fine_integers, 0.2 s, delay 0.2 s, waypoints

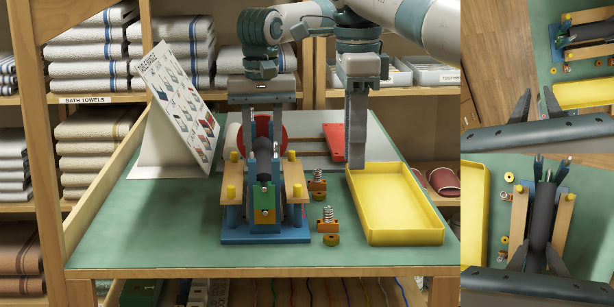R 709 -15 102, 0 0 -100, 100 7 0, 43. L 553 233 188, 0 0 -100, 6 -100 0, 34. Base. Camera 639 1187 504, 11 -95 -31, -99 -10 -4
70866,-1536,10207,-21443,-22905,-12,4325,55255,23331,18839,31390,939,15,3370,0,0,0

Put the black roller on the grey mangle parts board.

70901,-1515,14966,-21513,-22914,-102,3324,55278,23289,18784,31384,940,11,3370,7,-47,-1
